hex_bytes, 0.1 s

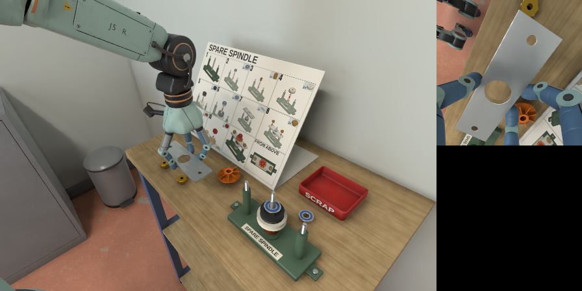R -106 395 499, -1 100 -1, 78 1 62, 44, tips 0 -46 147, 17 15 143, -17 14 144. Base. Camera 486, -5 59 80, 100 9 0

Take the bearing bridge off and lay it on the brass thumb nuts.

8EE7DC8A1800800800CAA8008008008027F980C7F27FA80C800800800
